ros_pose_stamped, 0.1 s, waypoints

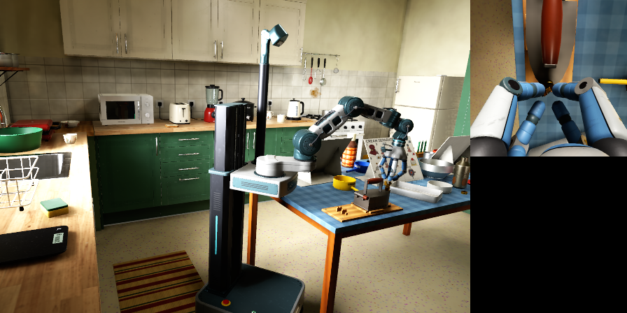R 597 291 161, -9 -11 -99, -11 99 -10, 23, tips 0 -21 157, 21 0 157, 0 21 157, -21 0 157. Base. Camera 557 -1458 633, -41 88 -24, 90 43 3
pose: {position: {x: 0.5970, y: 0.2910, z: 0.1607}, orientation: {x: 0.052, y: -0.996, z: 0.051, w: 0.050}}
gripper: {position: 0.0233}
thumb: {thumb_x: 0.0000, thumb_y: -0.0212, thumb_z: 0.1572}
index: {index_x: 0.0211, index_y: 0.0000, index_z: 0.1574}
middle: {middle_x: 0.0000, middle_y: 0.0211, middle_z: 0.1571}
ring: {ring_x: -0.0210, ring_y: 0.0000, ring_z: 0.1572}
base: {forward: 0.0000, left: 0.0000, turn_left: 0.000}

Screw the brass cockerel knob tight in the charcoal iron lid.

pose: {position: {x: 0.5965, y: 0.2915, z: 0.1584}, orientation: {x: 0.164, y: -0.984, z: 0.045, w: 0.054}}
gripper: {position: 0.0226}
thumb: {thumb_x: 0.0000, thumb_y: -0.0208, thumb_z: 0.1566}
index: {index_x: 0.0204, index_y: 0.0000, index_z: 0.1569}
middle: {middle_x: 0.0000, middle_y: 0.0208, middle_z: 0.1571}
ring: {ring_x: -0.0208, ring_y: 0.0000, ring_z: 0.1572}
base: {forward: -0.0002, left: 0.0000, turn_left: 0.000}
